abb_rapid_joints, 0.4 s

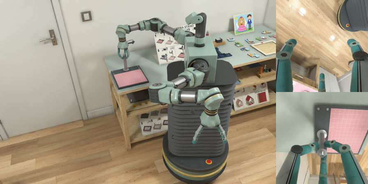R joints 100 49 -104 67 -114 105 82, 577 -415 147, -1 0 -100, 13 99 0, 21, tips 0 -19 146, 18 4 146, -12 13 146. L joints 102 42 65 113 30 127 66, 49 608 252, 0 0 -100, 0 -100 0, 142, tips 0 82 147, 71 -41 147, -71 -41 147. Torso joints 255. Base. Camera 278 1540 1216, 9 -80 -59, -100 -5 -7
T_ROB_R: MoveAbsJ [100.1,48.5,-104.3,67.1,-114.1,104.7,82.0], vmax, fine, tool0;
T_ROB_R: g_MoveTo 20.6;
T_ROB_R: Set_thumb [0.0,-18.6,146.1];
T_ROB_R: Set_index [17.8,4.4,146.1];
T_ROB_R: Set_middle [-12.2,13.1,146.1];
T_ROB_L: MoveAbsJ [102.0,41.9,65.0,112.9,29.5,127.4,66.3], vmax, fine, tool0;
T_ROB_L: g_MoveTo 142.1;
T_ROB_L: Set_thumb [0.0,82.0,146.6];
T_ROB_L: Set_index [71.1,-41.0,146.5];
T_ROB_L: Set_middle [-71.1,-41.0,146.5];
Set_torso [254.9];
Set_base [0.0,0.0,0.0];

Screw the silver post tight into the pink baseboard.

T_ROB_R: MoveAbsJ [100.8,48.5,-104.6,67.1,-114.2,105.5,81.9], vmax, fine, tool0;
T_ROB_R: g_MoveTo 37.1;
T_ROB_R: Set_thumb [0.0,-29.0,146.2];
T_ROB_R: Set_index [25.6,12.1,146.2];
T_ROB_R: Set_middle [-24.0,16.5,146.3];
Set_base [0.1,0.1,0.0];
